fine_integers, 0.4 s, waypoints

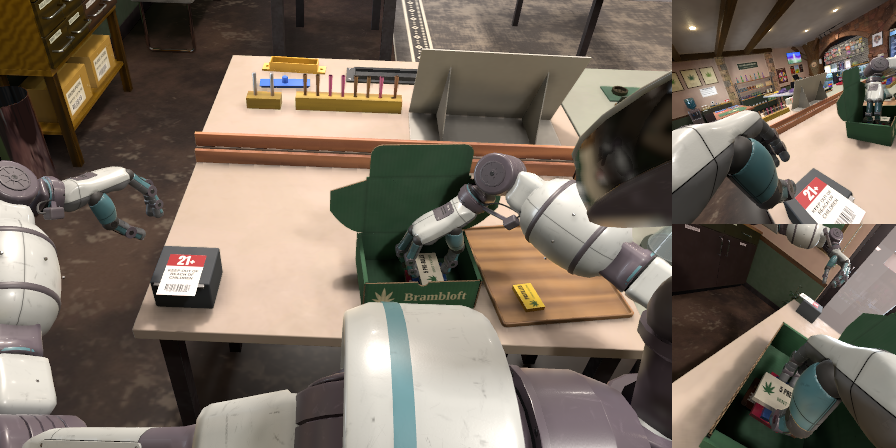R 734 45 836, 0 0 -100, -10 99 0, 47, tips 21 23 153, 30 89 155, 5 90 154. L 692 613 975, 15 -45 -88, -85 39 -34, 32, tips 21 -32 153, 30 -84 155, 6 -84 154. Base. Camera -138 244 1686, 76 0 -65, 2 -100 3
73372,4493,83647,-1629,31371,-41,4655,2134,2252,15320,3011,8917,15481,549,8977,15445,69199,61271,97472,15119,-25257,7266,3157,2127,-3224,15289,2967,-8394,15463,598,-8448,15412,0,0,0

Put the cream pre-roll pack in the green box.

73379,4477,84113,-1628,31364,-68,5684,2131,1828,15320,3013,9551,15478,548,9509,15444,69215,61251,97518,15120,-25258,7266,3160,2150,-3157,15267,2966,-8357,15410,598,-8476,15399,2,-7,-3
